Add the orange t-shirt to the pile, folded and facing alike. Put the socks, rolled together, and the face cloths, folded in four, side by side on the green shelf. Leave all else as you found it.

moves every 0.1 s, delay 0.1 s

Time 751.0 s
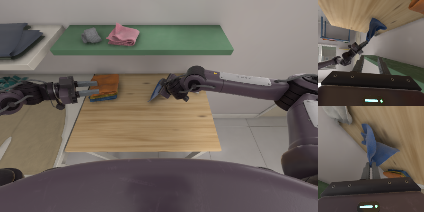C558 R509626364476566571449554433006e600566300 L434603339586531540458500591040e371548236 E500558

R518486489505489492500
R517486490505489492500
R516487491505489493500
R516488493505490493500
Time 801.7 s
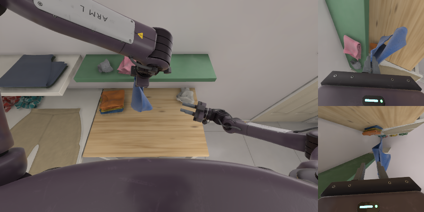C558 R536653344408510538462500408034e618585267 L477605354468581549496551414003e442507299 E500558

hold
L499499498
hold
hold
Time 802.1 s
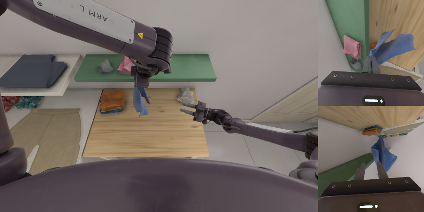C558 R536653344408510538462500408034e619585267 L477605354468581549496551414003e442507299 E500558

hold
hold
hold
hold
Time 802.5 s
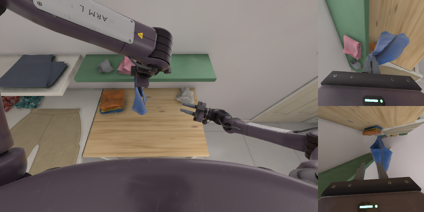C558 R536653344408510538462500408034e619585267 L477604354468581549496551414003e442507299 E500558

hold
hold
hold
hold
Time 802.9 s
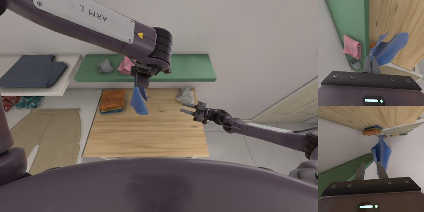C558 R536653344408510538462500408034e619585267 L477604354468581549496551414003e442507299 E500558

hold
hold
hold
hold
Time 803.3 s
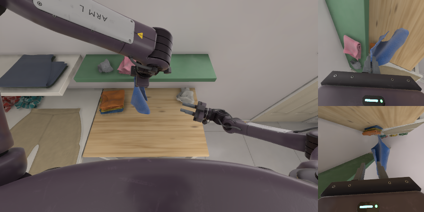C558 R536653344408510538462500408034e619585267 L477604354468581549496551414003e442507299 E500558

hold
hold
hold
hold
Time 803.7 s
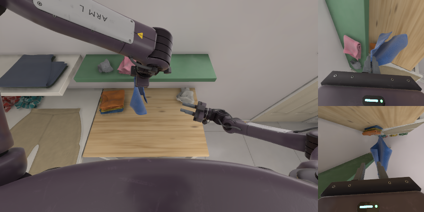C558 R536653344408510538462500408034e619585267 L477604354468581549496551414003e442507299 E500558

hold
hold
hold
hold
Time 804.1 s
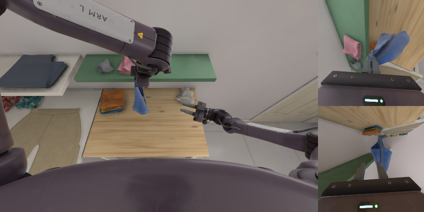C558 R536653344408510538462500408034e619585267 L477604354468581549496551414003e442507299 E500558

hold
hold
hold
hold
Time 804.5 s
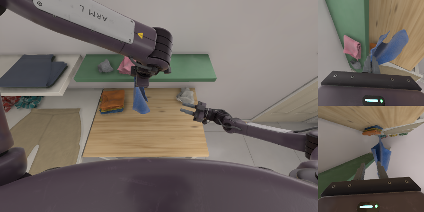C558 R536653344408510538462500408034e619585267 L477604354468581549496551414003e442507299 E500558

hold
hold
hold
hold
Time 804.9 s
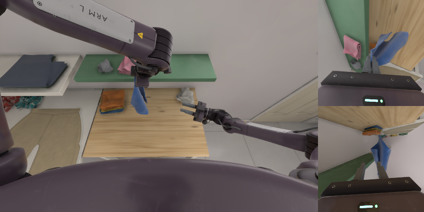C558 R536653344408510538462500408034e619585267 L477604354468581549496551414003e442507299 E500558

hold
hold
hold
hold
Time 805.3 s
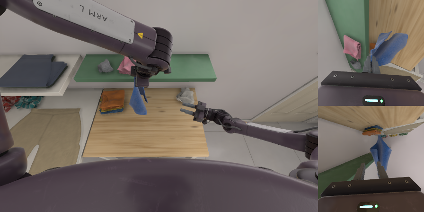C558 R536653344408510538462500408034e619585267 L477604354468581549496551414003e442507299 E500558

hold
hold
hold
hold
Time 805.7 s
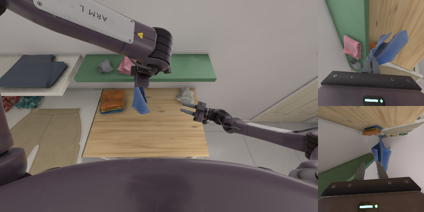C558 R536653344408510538462500408034e619585267 L477604354468581549496551414003e442507299 E500558

hold
hold
hold
hold
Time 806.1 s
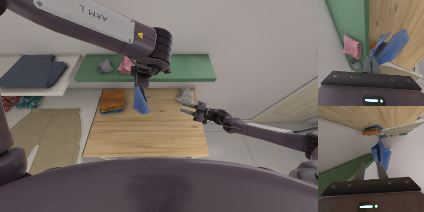C558 R536653344408510538462500408034e619585267 L477604354468581549496551414003e442507299 E500558

hold
hold
hold
hold
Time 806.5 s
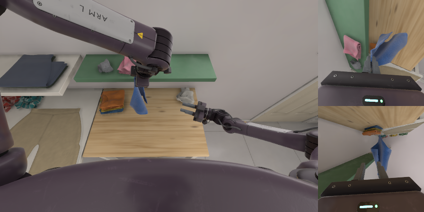C558 R536653344408510538462500408034e619585267 L477604354468581549496551414003e442507299 E500558

hold
hold
hold
hold
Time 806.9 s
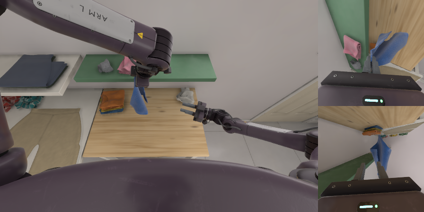C558 R536653344408510538462500408034e619585267 L477604354468581549496551414003e442507299 E500558

hold
hold
hold
hold
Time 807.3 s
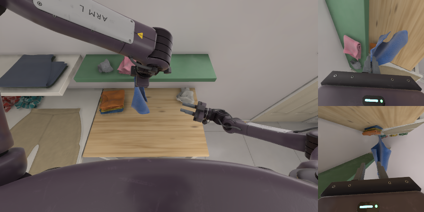C558 R536653344408510538462500408034e619585267 L477604354468581549496551414003e442507299 E500558

hold
hold
hold
hold
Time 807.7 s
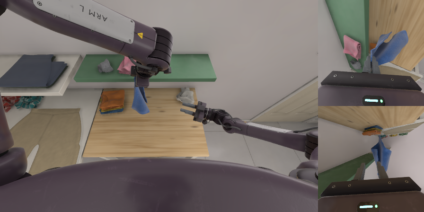C558 R536653344408510538462500408034e619585267 L477604354468581549496551414003e442507299 E500558

R492500498501502500497
R484501498501504501500
R479502497501505501500
R477502497501506501500e492510504
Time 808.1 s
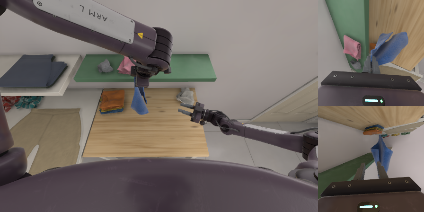C558 R531654344410509542458501409033e618586267 L477604354468581549496551414003e442507299 E500558

R475502497501507502500
R473502498502508502500
R472503498502509502500
R471502498502509502500
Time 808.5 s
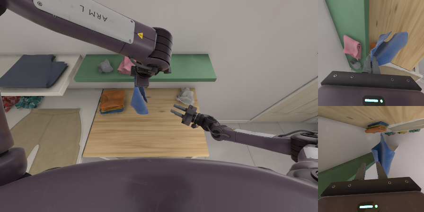C558 R520655343414506552448501414031e614592267 L477605354468581549496551414003e442507299 E500558

R471502498501509502500
R471502498501510502500
R471501498502510502500e479521502
R471501498502510502500
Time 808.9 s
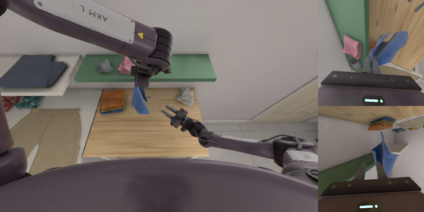C558 R508656343423502564436501423031e607600267 L477605354468581549496551414003e442507299 E500558

R473501499502510502500
R474501499502510502500 L499499499
R475500500501508502500
R477499502501506501500
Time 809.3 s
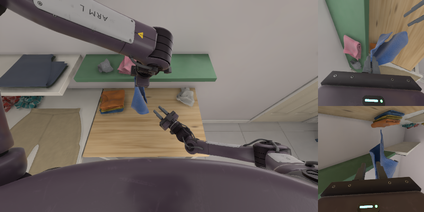C558 R496657343433497574426501433031e597610266 L477604354468581549496551414003e442507299 E500558

R479499506501504501500
R481499511
R483499517
R484498520
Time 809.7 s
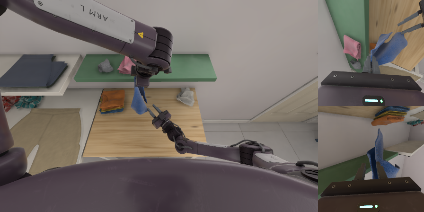C558 R488657347437496577423500437031e588615267 L477604354468581549496551414003e442507299 E500558

R486498520e484499515
R489498519
R490498516
R492498512
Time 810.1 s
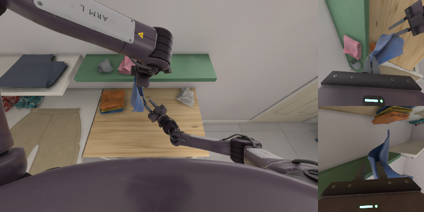C558 R482656356437496577423500436031e580615272 L477604354468581549496551414003e442507299 E500558

R496498507
hold
hold
hold
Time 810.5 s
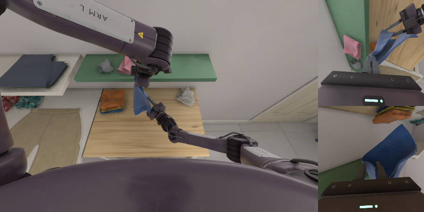C558 R480656359436496577423500436031e578615274 L477604354468581549496551414003e442507299 E500558

hold
hold
hold
R500499499
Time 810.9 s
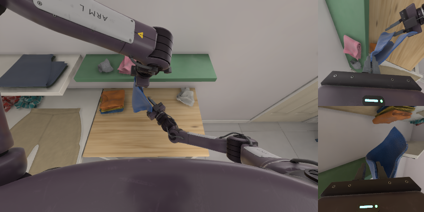C558 R481656359436496577423500436031e578615274 L477604354468581549496551414003e442507299 E500558

hold
hold
hold
hold
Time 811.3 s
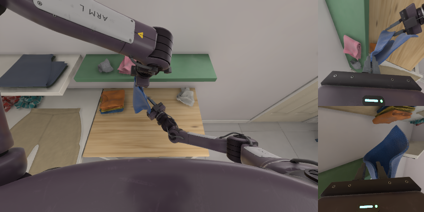C558 R481656359436496577423500436031e578615274 L477604354468581549496551414003e442507299 E500558

hold
hold
hold
hold
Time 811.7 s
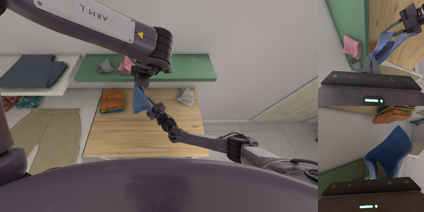C558 R481656359436496577423500436031e578615274 L477604354468581549496551414003e442507299 E500558

hold
hold
hold
hold
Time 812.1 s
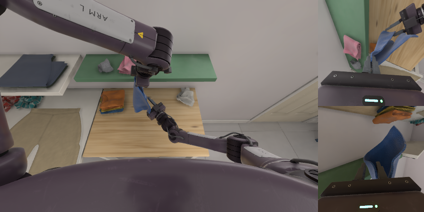C558 R481656359436496577423500436031e578615274 L477604354468581549496551414003e442507299 E500558

hold
hold
hold
hold
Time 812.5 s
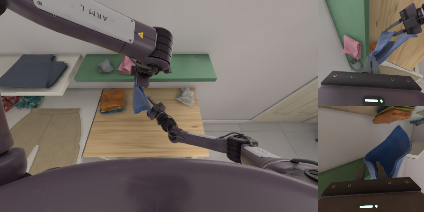C558 R481656359436496577423500436031e578615274 L477604354468581549496551414003e442507299 E500558

hold
hold
hold
hold
